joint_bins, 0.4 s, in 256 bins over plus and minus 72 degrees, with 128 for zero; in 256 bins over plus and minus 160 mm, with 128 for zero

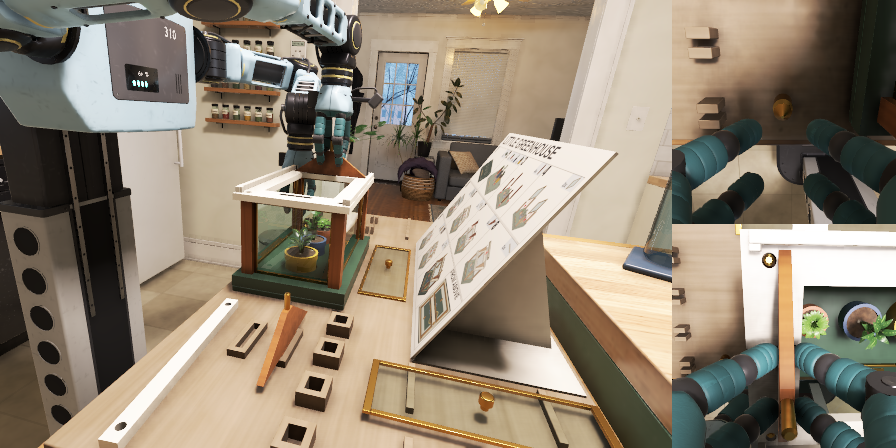R joints 101 -5 -95 74 -79 89 -13, 427 103 206, 0 -4 -100, 2 -100 4, 6, tips 19 -10 131, 19 12 131, -19 12 131, -19 -11 131. L joints 90 59 -111 133 -104 75 -15, 334 185 74, 0 0 -100, -1 -100 0, 25, tips 19 20 131, 19 -20 131, -19 -20 131, -19 20 131. Torso joints 722. Base. Camera 591 -596 295, -19 93 -30, 97 22 7

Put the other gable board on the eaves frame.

128 128 128 128 128 128 128 41 128 123 128 128 131 128 128 131 128 128 124 128 128 128 128 128 128 128 128 56 128 128 128 128 128 128 128 128 128 128 128 128 128 128 128 128
